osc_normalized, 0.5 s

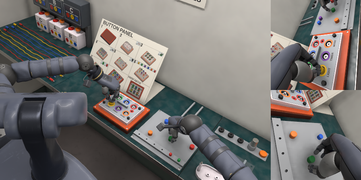R 543 -133 886, 1 0 -100, 80 60 1, 15, tips 15 25 124, 15 68 125, 6 44 74, -10 40 66, -21 39 59. L 551 180 922, 2 -1 -100, -53 85 -2, 0, tips 14 -41 124, 17 -52 126, 6 -43 69, -10 -41 61, -21 -40 55. Camera -136 -293 1724, 67 34 -66, 51 -86 6

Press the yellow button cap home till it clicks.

[0.000, -0.002, -0.061, 0.000, 0.000, 0.000, 0.87, -0.001, 0.042, 0.000, 0.002, -0.031, 0.001, 0.000, 0.000, 0.000, 0.000, 0.000, 0.000, 0.000, 0.000, 0.000, 0.000, -0.003, 0.154, 0.000, 0.000, 0.000, 1.00, -0.001, -0.008, 0.000, -0.006, 0.013, -0.004, 0.000, 0.000, 0.000, 0.000, 0.000, 0.000, 0.000, 0.000, 0.000]
